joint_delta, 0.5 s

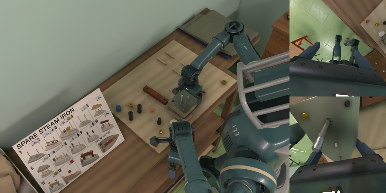R joints 99 64 -113 128 -95 87 1, 329 -283 63, -9 -17 -98, 89 -46 0, 103. L joints -26 132 53 130 -50 80 -115, 300 186 265, 0 0 -100, 0 -100 0, 110. Torso joints 349. Base. Camera 245 739 1361, 18 -58 -79, -95 -31 0

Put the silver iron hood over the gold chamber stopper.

R486498494496485487501487
